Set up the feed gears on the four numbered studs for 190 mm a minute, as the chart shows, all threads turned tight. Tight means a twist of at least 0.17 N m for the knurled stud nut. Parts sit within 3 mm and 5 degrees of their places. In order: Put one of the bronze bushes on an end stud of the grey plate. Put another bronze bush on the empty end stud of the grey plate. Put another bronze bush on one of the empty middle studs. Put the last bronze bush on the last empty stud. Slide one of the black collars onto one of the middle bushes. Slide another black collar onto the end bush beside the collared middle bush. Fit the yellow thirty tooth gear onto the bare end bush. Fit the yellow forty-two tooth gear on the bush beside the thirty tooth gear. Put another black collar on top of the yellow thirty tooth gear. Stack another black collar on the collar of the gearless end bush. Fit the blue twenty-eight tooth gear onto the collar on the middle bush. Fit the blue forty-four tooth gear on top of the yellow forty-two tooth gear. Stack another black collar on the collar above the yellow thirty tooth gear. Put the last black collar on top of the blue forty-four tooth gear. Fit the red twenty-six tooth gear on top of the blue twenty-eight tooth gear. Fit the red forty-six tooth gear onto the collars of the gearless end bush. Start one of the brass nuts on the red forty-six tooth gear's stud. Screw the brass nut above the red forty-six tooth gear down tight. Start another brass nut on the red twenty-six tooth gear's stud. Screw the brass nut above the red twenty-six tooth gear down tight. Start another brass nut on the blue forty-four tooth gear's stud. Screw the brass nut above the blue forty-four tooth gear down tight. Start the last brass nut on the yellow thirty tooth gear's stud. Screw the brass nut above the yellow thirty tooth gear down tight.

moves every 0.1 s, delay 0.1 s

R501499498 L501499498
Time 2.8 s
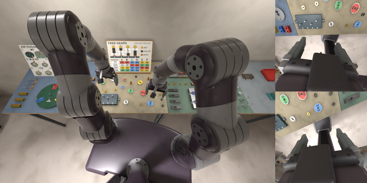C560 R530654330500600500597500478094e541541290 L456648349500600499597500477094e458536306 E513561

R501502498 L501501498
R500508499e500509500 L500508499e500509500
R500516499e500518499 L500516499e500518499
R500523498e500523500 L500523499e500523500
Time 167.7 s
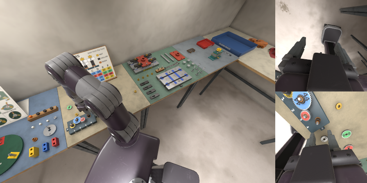C554 R416678338499600499488500599040e444560317 L380649196501600500531499595094e423537195 E428554

R540501537
R540503537501499499506
R540506537
R539508537501499499506
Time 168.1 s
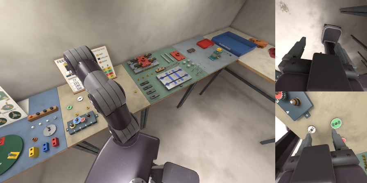C554 R431678351499600500488500599066e453560326 L380649196501600500531499595094e423537195 E428554

R539512537
R539514536
R538518535
R535521533501499500500
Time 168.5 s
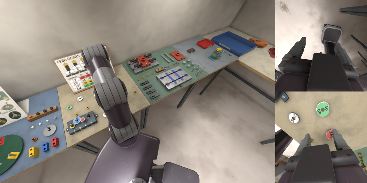C554 R447682366500600499487501599071e462565337 L379649196501600500531499595094e423537195 E428554

R526524524
R516523514
R508514506
hold
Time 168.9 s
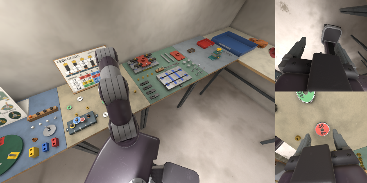C554 R460692378499600499486501599071e468574346 L379649196501600500531500595094e423537194 E428554

hold
hold
hold
hold
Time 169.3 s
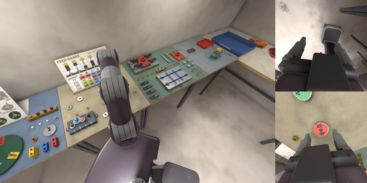C554 R460694379500600500486500599071e469575346 L379649196501600500531500595094e423537195 E428554

R500515499500502500500
R500528499500503500500
R501526499500503500500
R501515500
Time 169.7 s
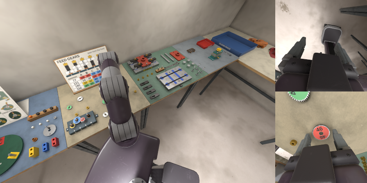C554 R460701379500600500489500599071e468580349 L379649196501600500531500595094e423537195 E428554

hold
hold
hold
R500499498500500500460
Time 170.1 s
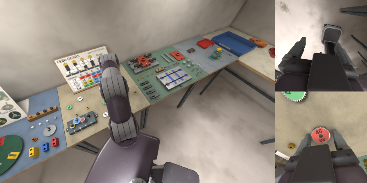C554 R460704379500600500490500599071e468584350 L379649196501600500531500595094e423537194 E428554

R500500499500500500460
R501500499500500500460
R501500500500500500490
R501500499500500500490
R501500499500500500490
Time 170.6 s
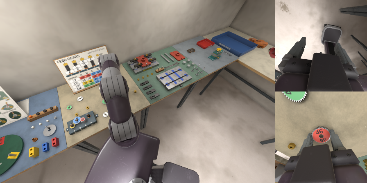C554 R460704379500600500490500599056e468584350 L379649196501600500531500595094e423537195 E428554

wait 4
R493490493500494500500
R484480485500488500500
R474473476500486500500
R466473467500486500500
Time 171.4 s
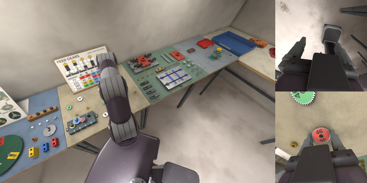C554 R457700376500600500481500598056e465580347 L379649196501600500531500595094e423537194 E428554

R461475463500486501500
R460477462500486501500
R459479462499486500500
R459481461499486500500
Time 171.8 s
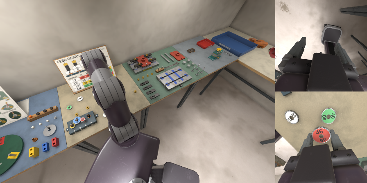C554 R442690362500600501462499593056e456570336 L379649196501600500531500595094e423537195 E428554

R459484460499486501500
R458485461499486501500
R457487461499485501500
R458490462499485501500
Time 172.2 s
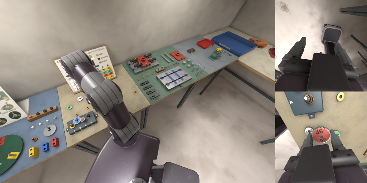C554 R426685349501600500447500585056e446565324 L380649196501600500531500595094e423537195 E428554

R465498467500486501500
R475504475500487500500
R486504486499492501500
R495501496499497501500
